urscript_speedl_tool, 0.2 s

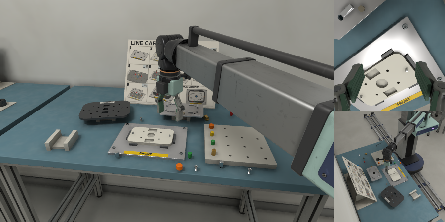R 9 350 652, 0 100 0, 74 0 -67, 73. Base. Camera 1279, 0 46 89, 100 0 0

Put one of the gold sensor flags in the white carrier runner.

speedl(in_tool([0.109, 0.045, -0.005, 0.00, -0.01, -1.36]), a=5)
rq_move(72)
set_base([0.000, 0.000, 0.00])
